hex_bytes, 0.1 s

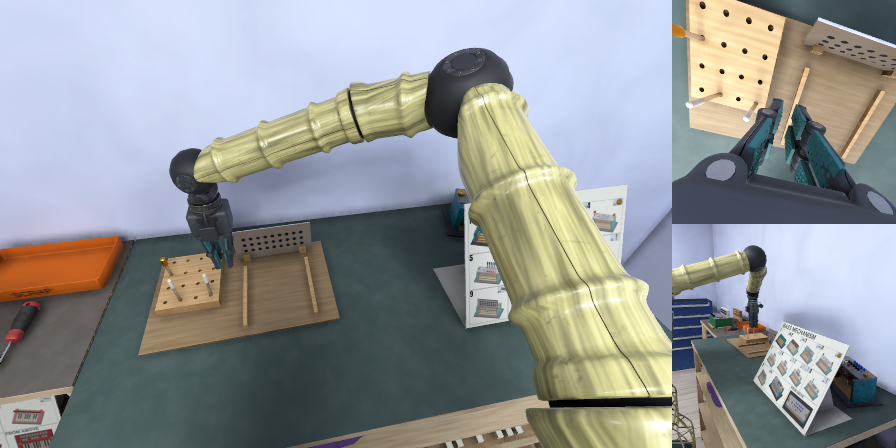R -266 551 523, 0 100 0, 98 0 19, 15. Base. Head -5 41. Camera 693, 0 65 76, 100 0 0

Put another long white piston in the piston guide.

7E57538098067FF7ECDD5800800800800800
